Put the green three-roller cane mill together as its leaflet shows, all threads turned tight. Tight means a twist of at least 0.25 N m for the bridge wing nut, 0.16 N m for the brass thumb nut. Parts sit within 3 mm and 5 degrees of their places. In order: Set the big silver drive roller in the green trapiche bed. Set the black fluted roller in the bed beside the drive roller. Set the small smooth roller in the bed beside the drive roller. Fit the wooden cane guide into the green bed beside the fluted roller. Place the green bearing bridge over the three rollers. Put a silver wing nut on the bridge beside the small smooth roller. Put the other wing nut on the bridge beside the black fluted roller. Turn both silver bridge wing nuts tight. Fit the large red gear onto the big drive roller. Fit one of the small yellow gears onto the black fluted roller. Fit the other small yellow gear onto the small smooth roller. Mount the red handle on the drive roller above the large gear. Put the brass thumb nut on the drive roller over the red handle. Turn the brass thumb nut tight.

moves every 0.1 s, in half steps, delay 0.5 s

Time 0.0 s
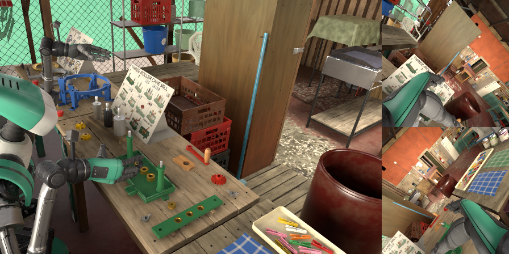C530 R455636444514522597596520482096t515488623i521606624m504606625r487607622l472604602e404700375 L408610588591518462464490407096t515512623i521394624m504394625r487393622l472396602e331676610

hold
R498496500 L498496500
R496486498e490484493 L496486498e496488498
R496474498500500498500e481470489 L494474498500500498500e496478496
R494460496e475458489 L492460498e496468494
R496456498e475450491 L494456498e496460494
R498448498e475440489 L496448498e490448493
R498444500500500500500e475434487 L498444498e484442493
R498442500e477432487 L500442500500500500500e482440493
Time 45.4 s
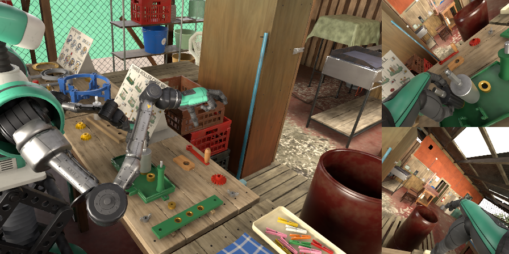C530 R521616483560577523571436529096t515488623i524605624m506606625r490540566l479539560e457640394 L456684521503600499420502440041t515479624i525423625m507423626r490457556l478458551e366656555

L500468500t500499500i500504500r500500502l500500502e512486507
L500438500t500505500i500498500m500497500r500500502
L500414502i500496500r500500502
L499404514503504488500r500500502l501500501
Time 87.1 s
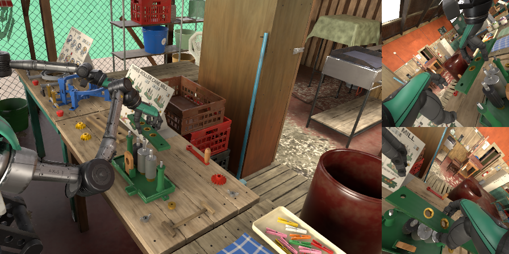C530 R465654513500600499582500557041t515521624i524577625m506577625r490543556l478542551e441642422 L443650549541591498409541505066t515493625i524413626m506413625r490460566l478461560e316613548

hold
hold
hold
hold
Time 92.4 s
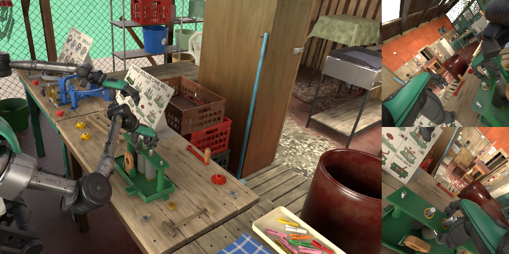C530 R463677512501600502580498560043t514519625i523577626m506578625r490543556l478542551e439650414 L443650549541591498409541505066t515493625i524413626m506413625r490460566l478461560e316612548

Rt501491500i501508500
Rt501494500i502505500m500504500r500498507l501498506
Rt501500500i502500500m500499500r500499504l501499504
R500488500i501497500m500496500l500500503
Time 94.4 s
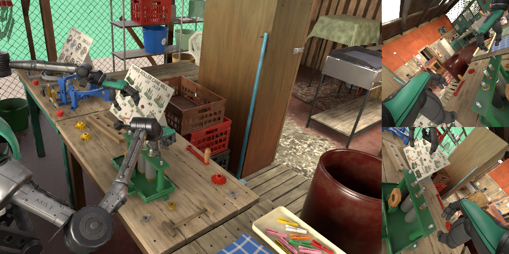C530 R483660479517597516514482597036t515521624i523573625m506572625r490540566l479539560e450642372 L443650549541591498409541505066t515493625i524413626m506413625r490460566l478461560e316613548

R467588444481450515500
R471592458483458515500
R478590471487466513500
R487574485490476509500
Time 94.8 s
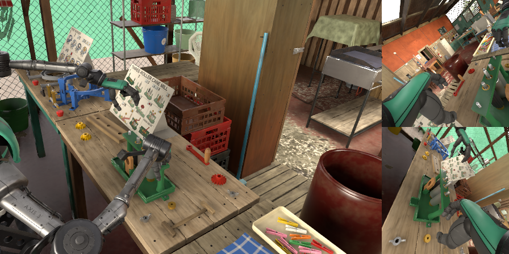C530 R479671461513599510471494596038t515521624i523573625m506573625r490540566l479539560e448639360 L443650549541591498409541505066t515493625i524413626m506413625r490460566l478461560e316613548

R494552494
R498530498498496500500
hold
R500504500
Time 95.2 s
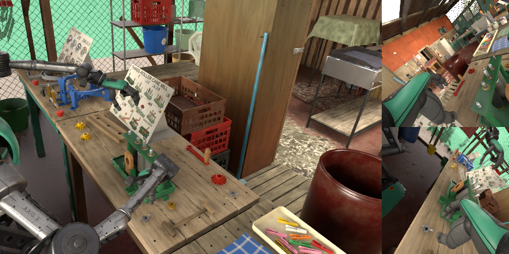C530 R473690452502600502444499583038t515521624i523573625m506573625r490540566l479539560e446642362 L443650549541591498409541505066t515493625i524413626m506413625r490460566l478461560e316613548

R500500500
hold
hold
hold
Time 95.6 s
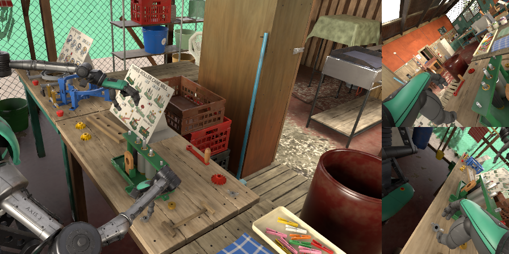C530 R472697451500600500439500579038t515521624i523573625m506573625r490540566l479539560e446645364 L443650549541591498409541505066t515493625i524413626m506413625r490460566l478461560e316613548

hold
R500500500
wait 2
R500500500
hold
R500502502
R500516504
R500530506
R500540504
R500542504
R500536502
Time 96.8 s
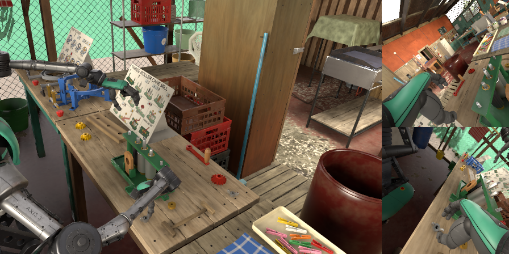C530 R472697452500600500439500580038t515521624i523573625m506573625r490540566l479539560e446645365 L443650549541591498409541505066t515493625i524413626m506413625r490460566l478461560e316613548

R500526500
R502514498
hold
R500502500
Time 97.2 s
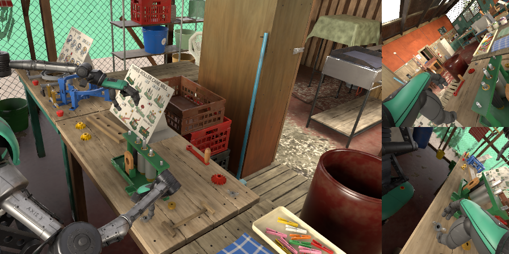C530 R473705453500600500439500580038t515521624i523573625m506573625r490540566l479539560e445647367 L443650549541591498409541505066t515493625i524413626m506413625r490460566l478461560e316613548

hold
hold
Ri501500501
hold
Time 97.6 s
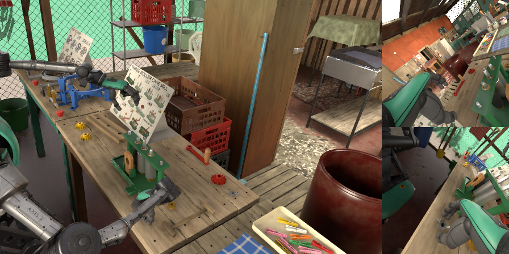C530 R473708453500600500439500580038t515521624i523574625m507573625r490540566l479539560e444649368 L443650549541591498409541505066t515493625i524413626m506413625r490460566l478461560e316613548

Rm500501501
Rt500503500i500497500m500498500
Rt500505500i500494500m500495500
Rm500495500
Rt500504500i500494500m500495500
Rt500504500i500493499m500495500
Ri500493499m500495500
Rt500504500i499493500m500495500
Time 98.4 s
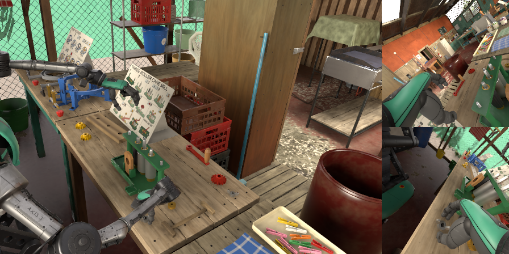C530 R473708453500600500440500580034t515523624i524572626m506572625r490540566l479539560e444649368 L443650549541591498409541505066t515493625i524413626m506413625r490460566l478461560e316613548

Rt500504500i499495500m500495500
Rt500504500i500495500m500495500
Rt500499500i500499500m500495500
Rm500495500
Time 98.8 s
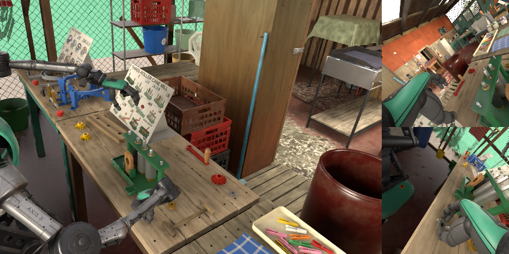C530 R473708453500600500439500580023t515527624i524565625m506565625r490540566l479539560e444649368 L443650549541591498409541505066t515493625i524413626m506413625r490460566l478461560e316613548

Rt500505499i499497499m500499499
Rt501511497i499495498m500499498r500500498l500500498
Rt501515496i499493498m500498498r500500497l501500497
R502500498m499496498
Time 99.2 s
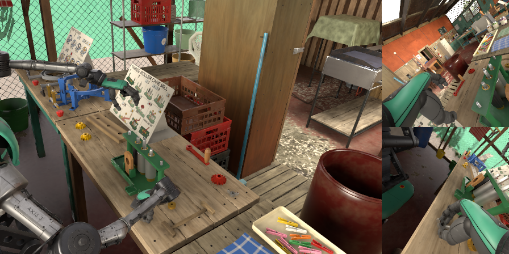C530 R473708453500600500439500580017t515528625i524561626m507559626r490540566l479539560e444649368 L443650549541591498409541505066t515493625i524413626m506413625r490460566l478461560e316613548

R502482498t501511497r500500497l501501497
R502458502i499492498r500500497
R503426512t501508498i499493498m500497499l500500498
R501406522t501507498i499494498m500498499r500500497l500500498e520472507
